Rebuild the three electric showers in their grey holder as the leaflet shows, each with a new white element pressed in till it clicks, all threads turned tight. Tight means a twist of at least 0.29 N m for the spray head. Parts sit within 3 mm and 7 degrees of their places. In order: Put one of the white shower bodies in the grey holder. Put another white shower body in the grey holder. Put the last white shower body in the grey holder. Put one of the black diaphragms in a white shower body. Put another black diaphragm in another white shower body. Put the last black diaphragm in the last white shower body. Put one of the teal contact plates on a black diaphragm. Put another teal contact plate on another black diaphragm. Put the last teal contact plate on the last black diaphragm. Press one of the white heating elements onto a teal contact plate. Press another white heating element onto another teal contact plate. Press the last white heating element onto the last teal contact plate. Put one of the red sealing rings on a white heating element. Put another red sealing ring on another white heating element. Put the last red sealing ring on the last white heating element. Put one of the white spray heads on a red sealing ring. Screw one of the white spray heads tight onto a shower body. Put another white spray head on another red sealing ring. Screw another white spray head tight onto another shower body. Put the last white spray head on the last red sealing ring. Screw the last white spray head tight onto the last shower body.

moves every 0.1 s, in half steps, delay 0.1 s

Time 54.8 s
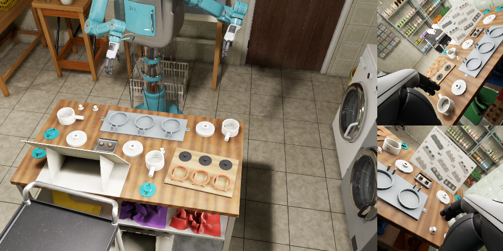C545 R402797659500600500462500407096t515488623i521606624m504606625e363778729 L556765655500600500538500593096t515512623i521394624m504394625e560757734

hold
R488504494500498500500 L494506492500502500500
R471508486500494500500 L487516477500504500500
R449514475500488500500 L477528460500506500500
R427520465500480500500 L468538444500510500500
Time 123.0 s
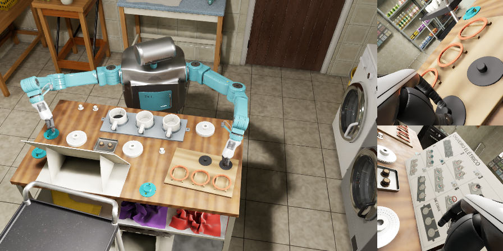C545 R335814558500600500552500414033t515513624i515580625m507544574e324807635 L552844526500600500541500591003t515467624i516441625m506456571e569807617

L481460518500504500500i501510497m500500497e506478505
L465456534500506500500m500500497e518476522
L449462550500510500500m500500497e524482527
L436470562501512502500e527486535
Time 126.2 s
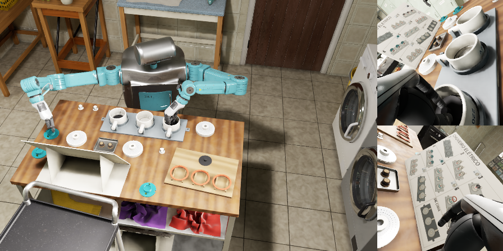C545 R335814558500600500552500414033t515513624i515580625m507544574e324807635 L482840592500600501578500562003t515466624i516440625m507455563e572798622

L500518500
hold
hold
hold
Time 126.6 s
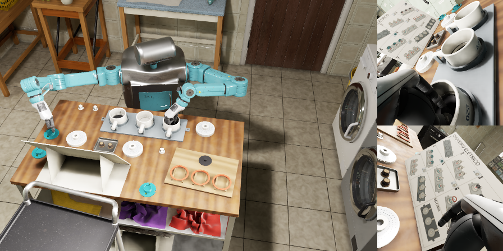C545 R335814558500600500552500414033t515513624i515580625m507544574e324807635 L482843592500600501578500562003t515466624i516440625m507455563e572801622

Lt501495499i501505499
Lt500501500i500501500
Li500499500
Lt500502500i500498500
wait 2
L500490500
L500474500m500501503
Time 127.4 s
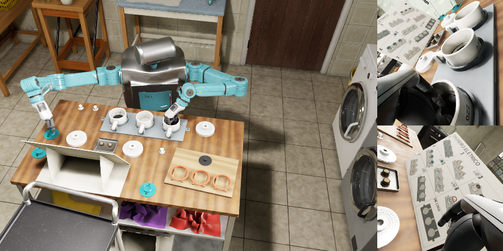C545 R335814558500600500552500414033t515513624i515580625m507544574e324807635 L482842592500600501578500562007t515469624i516438625m507455563e572800622

L500460500t500501500i500499500m500501504
L500452500m500501508e496470505
L504450495t500506500i500494500
L513452484t500507500m500500504
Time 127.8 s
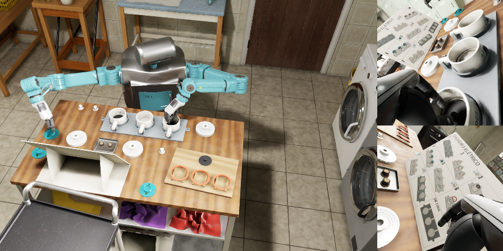C545 R335814558500600500552500414033t515513624i515580625m507544574e324807635 L482834592500600500578500562008t515469624i516437625m507456568e572797623

L527462462i499495500m500500502
L544474440m499500502
L554486426
L559494420m500500502
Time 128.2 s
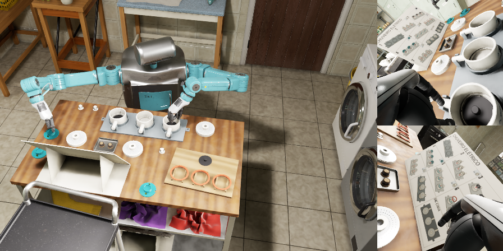C545 R335814558500600500552500414033t515513624i515580625m507544574e324807635 L489827583500600501578500562017t515476624i515431625m506456572e573795624

L561500416m500500502e503510501
L561500416
L561500416
L561502416m500500501
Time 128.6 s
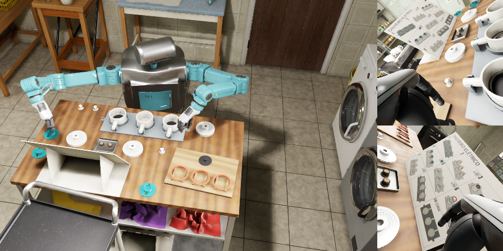C545 R335814558500600500552500414033t515513624i515580625m507544574e324807635 L503826563499600501578500562017t515476624i515431625m506457574e573799623

L562502418
L562500418
L560504417
L558512419e467500467
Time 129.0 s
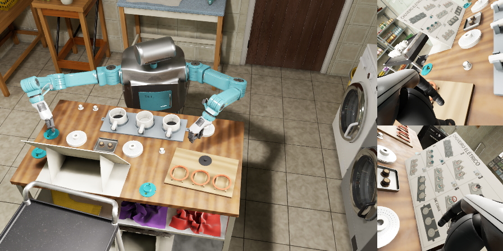C545 R335814558500600500552500414033t515513624i515580625m507544574e324807635 L517827545499600501578500562017t515476624i515431625m506457574e568801618

L553526429
L540542445
L525550466
L512546482
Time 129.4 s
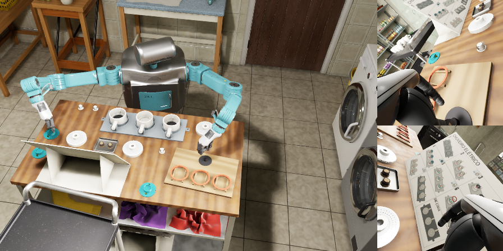C545 R335814558500600500552500414033t515513624i515580625m507544574e324807635 L525833534499600501578500562017t515476624i515431625m506457574e564803613

L504532495497498499500
hold
L500502500
hold
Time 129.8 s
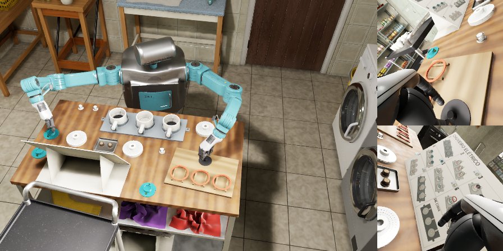C545 R335814558500600500552500414033t515513624i515580625m507544574e324807635 L526839533500600500578500563017t515476624i515431625m506457574e564806613

hold
L499512498
L499526498
L500528500
L500520500
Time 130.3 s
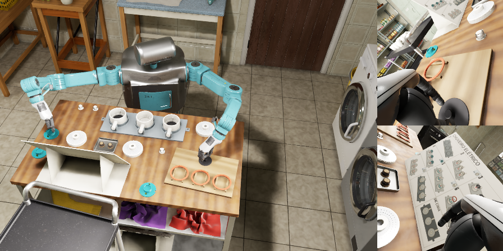C545 R335814558500600500552500414033t515513624i515580625m507544574e324807635 L526843533500600500578500563017t515476624i515431625m506457574e564808613

L500510500
hold
hold
Lt500498500i500503500
Lt500493500i501508500
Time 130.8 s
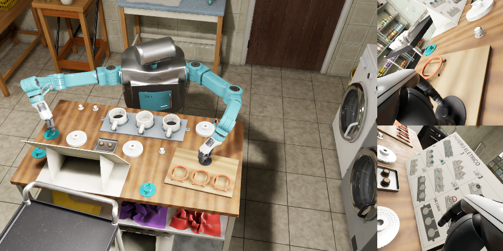C545 R335814558500600500552500414033t515513624i515580625m507544574e324807635 L526844533500600500578500563017t515476624i515431625m506457574e564809613

Lt500489500i501511500
Lt500490500i500505500
Lt500497500i500505500
Lt500501500i500503499
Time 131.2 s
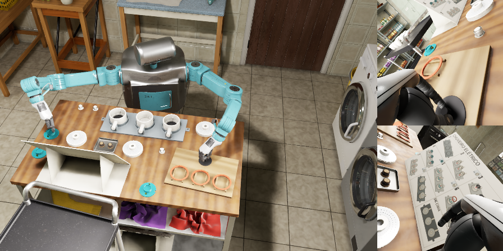C545 R335814558500600500552500414033t515513624i515580625m507544574e324807635 L526844533500600500578500563005t515467624i516439626m506457574e564809613

Lt500497499i501508498m500500499
Lt501492497i502511496m500500497
L500498500t501489496i502511496
L500486500t501488497i502511497m500500497
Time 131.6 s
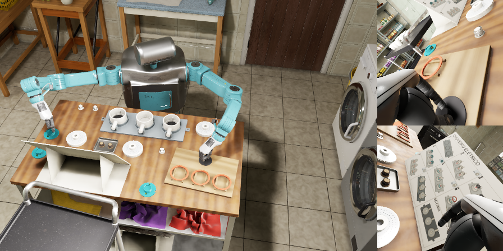C545 R335814558500600500552500414033t515513624i515580625m507544574e324807635 L526844533500600500578500563004t515468624i516442625m506456572e564809613

L497470502t501488497m500500497
L486452512m500500497e499470498
L472442522502502499500m500500497
L452446540
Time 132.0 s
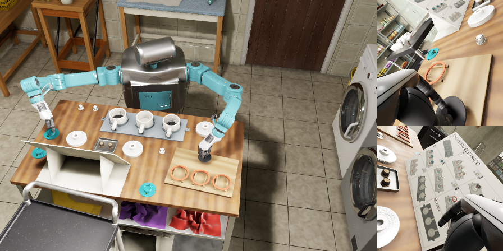C545 R335814558500600500552500414033t515513624i515580625m507544574e324807635 L524837534500600500578500563003t515467624i516442626m506456569e564806613

L434456553500502500500i501511496m500500497
L426470561500504500500
L421480565
L419488566500504500500m500500497e508486512
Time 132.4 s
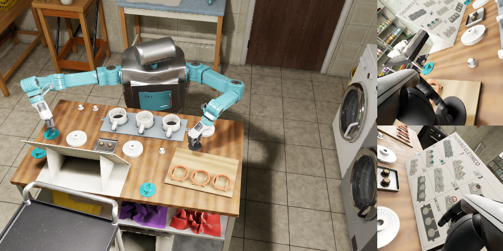C545 R335814558500600500552500414033t515513624i515580625m507544574e324807635 L510829546501600500579499561003t515467624i516442625m506456566e566801616

L419492566e502482506
L419496566501504502500e494484499
L419498566501504502500m500499498e488484494
L419496566501504502500
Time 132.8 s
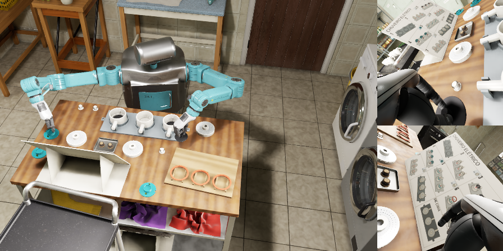C545 R335814558500600500552500414033t515513624i515580625m507544574e324807635 L491827561501600500581500559003t515467624i516442625m507456564e566797616

L419496566501504502500
L419496566501504502500
L419496566500504500500
L419496566500504500500
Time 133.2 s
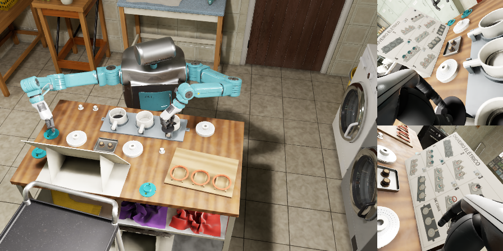C545 R335814558500600500552500414033t515513624i515580625m507544574e324807635 L473826575500600500582500557004t515467624i516442625m507455563e560793613

L419498566501504502500e455468480
L419498566501504502500
L421498565
L427504560500502500500
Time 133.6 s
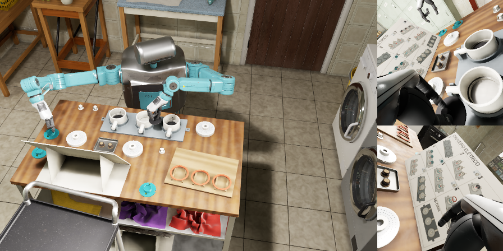C545 R335814558500600500552500414033t515513624i515580625m507544574e324806635 L456826589500600500584500555004t515467624i516442625m507455563e549786608

L437506553500502500500
L452508540
L467512526501502502500
L483510514
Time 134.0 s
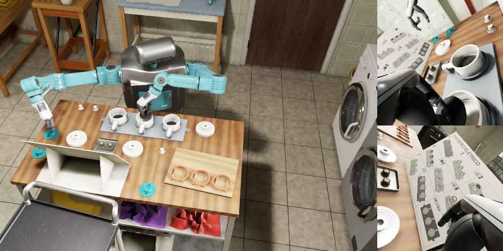C545 R335814558500600500552500414033t515513624i515580625m507544574e324806635 L445827598500600500584500554004t515467624i516442625m507455563e539783605

hold
hold
hold
L499514496
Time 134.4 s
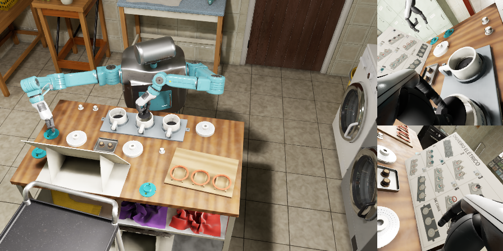C545 R335814558500600500552500414033t515513624i515580625m507544574e324806635 L445828599500600500584500553004t515467624i516442625m507455563e538783605

L500528493e498508497
L499536496
L501536497
L501538502
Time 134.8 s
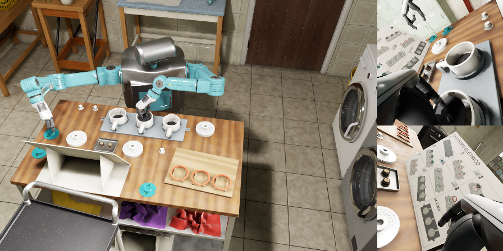C545 R335814558500600500552500414033t515513624i515580625m507544574e324807635 L445834598500600500584500553004t515467624i516442625m507455563e538785604

L501538504
L499534503
L499530503
L501518502
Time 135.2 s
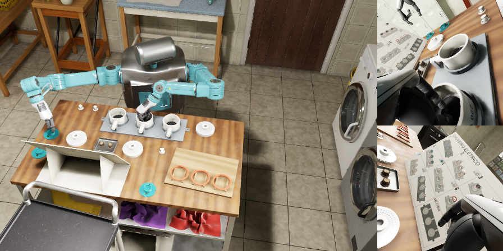C545 R335814558500600500552500414033t515513624i515580625m507544574e324807635 L445842598500600500585500553004t515468624i516442625m507455563e538790602

L500506500
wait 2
Lt501494498i501505498
Lt499500500i500501500
Lt500501500i500499500
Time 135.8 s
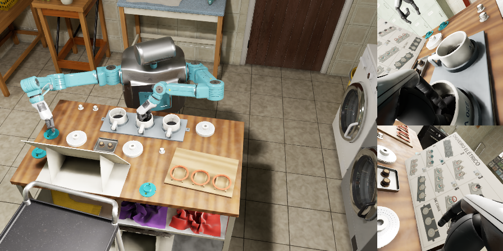C545 R335814558500600500552500414033t515513624i515580625m507544574e324807635 L445843598500600500585500553005t515468624i516441625m507455563e538790602

Lt500502500i500498500
Lt501502500i500498500
Lt500502500i499498500
hold
Lt500499500i499497500m500501505
R492504496 L500490500t500499500m500501504
R478508486 L500474500i500498500m500501508
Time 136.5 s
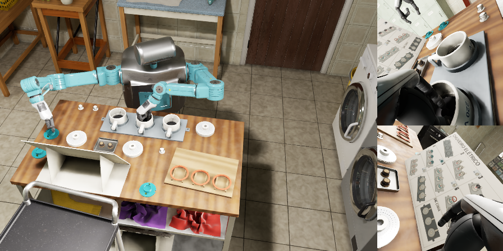C545 R335814558500600500552500414033t515513624i515580625m507544574e324807635 L445843598500600500585500553009t515471624i515438626m507455563e538790602

R458516475 L500458500t500504500i500495500m500500505
R443522467 L500452500t500510500i500490500e501470512
R438526463 L511452495500498500500t500515500i500485500m500500502
R440528466501502502500 L530460487500496500500t500518500i500483500m500500502
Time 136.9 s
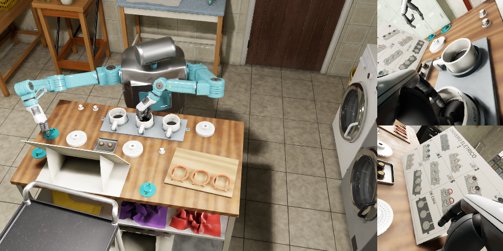C545 R325818552501600500552500414033t515513624i515580625m507544574e327806628 L445834598500600500584500554018t515476624i515430626m507456571e539785604

R451536471 L555470477500494500500t500519500i500482500m500500503
R464552479498502501500 L575476468500490500500t500519500i500482500
R474568487 L588480461500486500500t500519500i500482499
R483576493 L594482459500484500500t500517499i500484498e574510544
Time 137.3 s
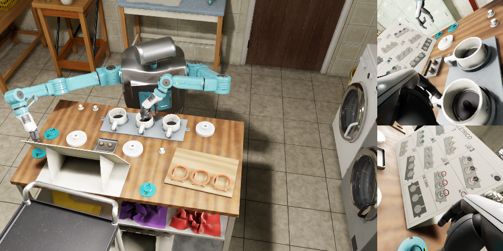C545 R315827547501600500551500414033t515513624i515580625m507544574e329808624 L457827593500600500581500559051t515498625i515407626m507456573e553786610

R492570496 L595486458502484499500
R497554499500502500500 L597486457501484497500
R500532500 L597486457499482498500
R500514500 L595486458500482500500
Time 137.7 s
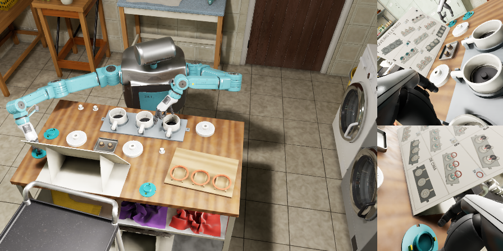C545 R314840546500600500550500414033t515513624i515580625m507544574e327812627 L475825585500600500575500567071t515511623i515395624m507456574e564789617

L595488458500482500500e544510545
L596486456499480498500
L595486458499480498500
L595486458502480499500
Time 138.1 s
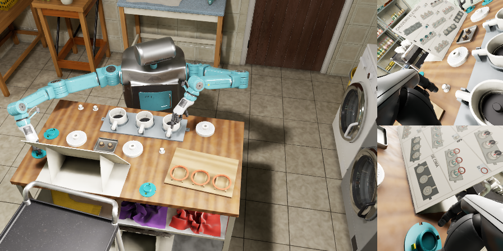C545 R314841546500600500550500413033t515513624i515580625m507544574e327812627 L498821575500600500563500577071t515512623i515395624m507456574e576793629

L595486458502480499500
L595486458499480498500
L595488458499482498500
L597488457499482498500e512500521
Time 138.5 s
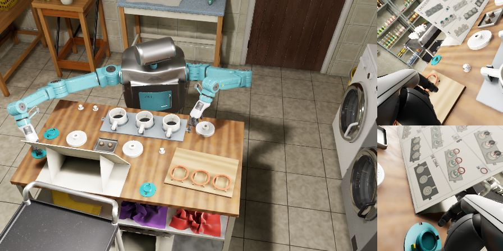C545 R314841546500600500550500413033t515513624i515580625m507544574e327812627 L519818566500600500552500586071t515512623i515395624m507456574e580796635

L597486457500482500500
L595484458500484500500
L591490459499486498500
L583490462499488498500
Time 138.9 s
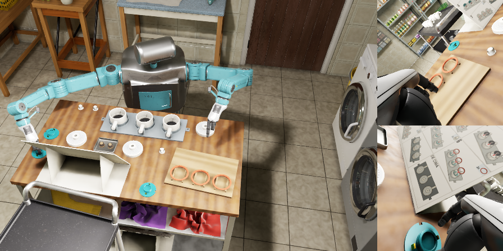C545 R314841546500600500550500413033t515513624i515580625m507544574e327812627 L539816557499600500541500591071t515512623i515395624m507456574e581796637

L570490471499490498500
L550492477499494498500
L531496486
L513498494
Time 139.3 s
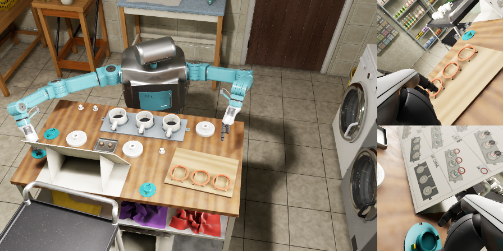C545 R314841546500600500550500413033t515513624i515580625m507544574e327812627 L553814551500600500536500593071t515512623i515395624m507456574e580796635

L502500499500498500500
hold
L500500500
R500508500
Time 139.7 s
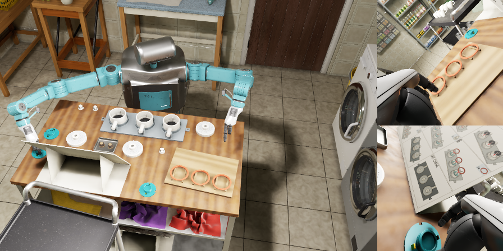C545 R314841546500600500550500413033t515513624i515580625m507544574e327812627 L553814551500600500535500594071t515512623i515395624m507456574e580796635

R498520501
R499526503
R499524503
R500516500
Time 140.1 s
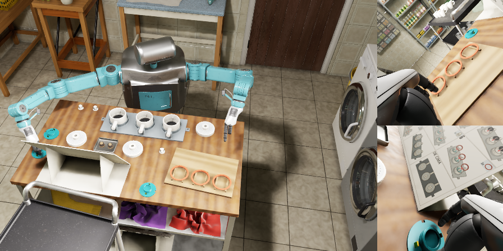C545 R314845546500600500550500413033t515513624i515580625m507544574e326813629 L553814551500600500535500594071t515512623i515395624m507456574e580796635

hold
hold
Rt500503500i500497500
Rt500509500i500492500
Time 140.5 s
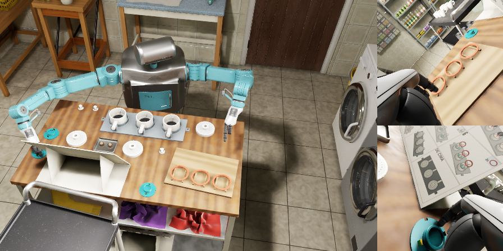C545 R314847546500600500550500413033t515513624i515580625m507544574e326814629 L553814551500600500535500594071t515512623i515395624m507456574e580796635

Rt500512500i500488500
Rt500501500i500499500
Rt500507499i501493499m500500498
Rt501514497i502487497m500500497
R500498500t501521495i502479495
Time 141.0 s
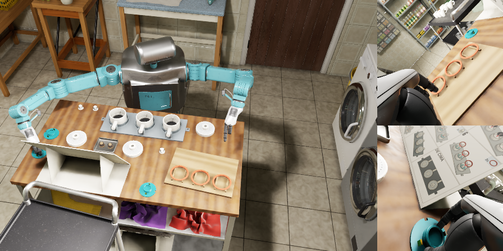C545 R314847546500600500550500413022t515521624i515572625m507544574e326814629 L553814551500600500535500594071t515512623i515395624m507456574e580796635

R500484500501498502500i502481495m500500497
R501466502500496500500t501520495i502480495m500500497
R504444502500488500500t502520495m500500497
R508428504500482500500m500500497
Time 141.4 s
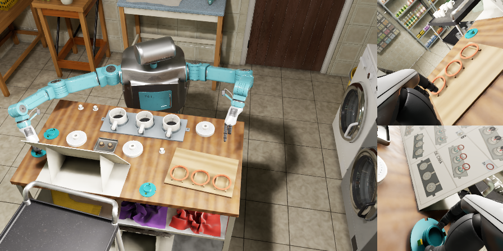C545 R314842547500600500552500414019t515523624i515570625m507544570e327812626 L553814551500600500535500594071t515512623i515395624m507456574e580796635

R522414511500476500500m500500497
R538410523500470500500e512462482
R556430535501466502500m500500497e498474508
R571456543501466502500e487498526
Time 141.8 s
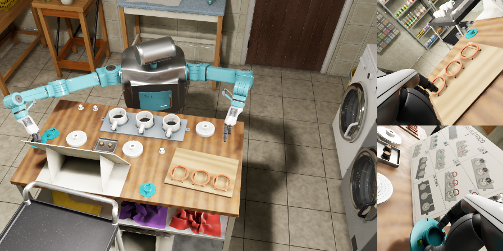C545 R320824550500600500567500426020t515522624i515570625m507544566e329805623 L553814551500600500535500594071t515512623i515395624m507456574e580796635

R579480550502464499500m500500497e482514537 Le498492504
R584496554502462499500
R584502551502462499500
R583502550501462497500
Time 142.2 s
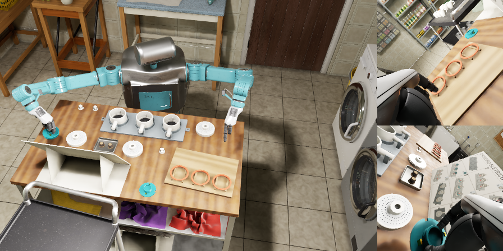C545 R336820561498600500585501447020t515522624i515570625m507544563e325808631 L553814551500600500535500594071t515512623i515395624m507456574e580795636

R583500550501462497500
R580502549502462499500
R580502549503462498500
R580502549502462496500
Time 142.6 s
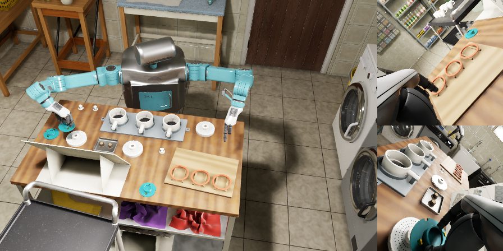C545 R353820571498600499596501472019t515522624i515570625m507544563e324809634 L553814551500600500535500594071t515512623i515395624m507456574e580795636

R580500549501462497500
R580500549502462499500
R583502550502462499500
R584502551502462499500e506496484
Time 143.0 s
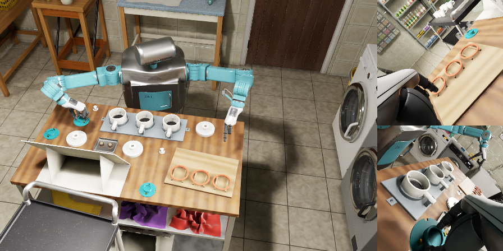C545 R368820580499600499600501496019t515522624i515570625m507544563e324809634 L553814551500600500535500594071t515512623i515395624m507456574e580795636

R588500553501462497500e508496480
R591500554501462497500e513496469
R595502556503462498500e519498457
R595504556503464498500e523496452
